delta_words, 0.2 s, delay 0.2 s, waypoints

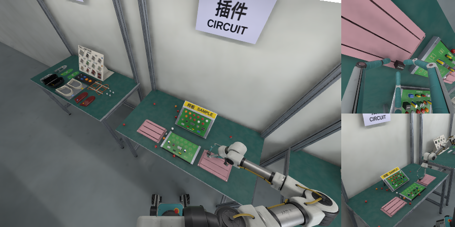R 311 1079 385, -32 91 25, -80 -40 45, 42, tips 0 -33 202, 21 13 199, -21 13 199. Base. Camera 1880, 0 81 58, 100 1 0

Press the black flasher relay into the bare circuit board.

R left 1 up 15 away 1 tipnear 7 cw 12 tipright 1 close 3t500507498i501500500m499500500 B500500500
